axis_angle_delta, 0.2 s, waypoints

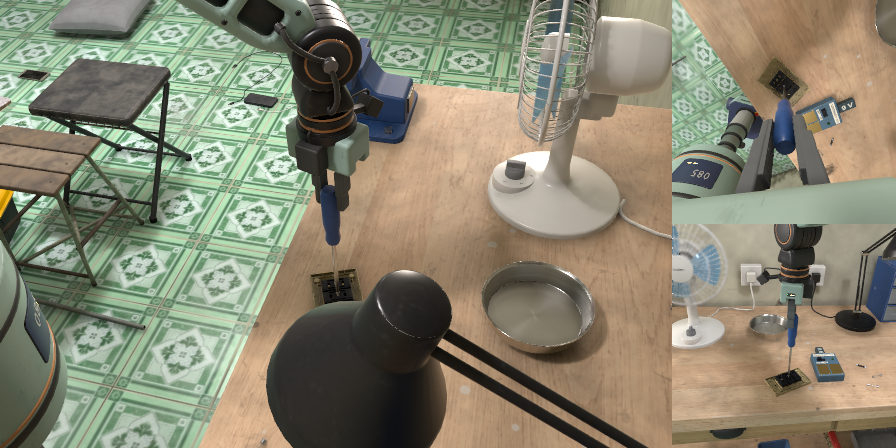R 557 -201 186, 0 0 -100, 48 -87 0, 19. Camera 269 -782 775, 32 65 -69, 87 -49 -5

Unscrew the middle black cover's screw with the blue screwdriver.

position: -0.1 0.1 -0.8; rotation: 0.00 0.00 1.00 24.5; gripper: 0.0
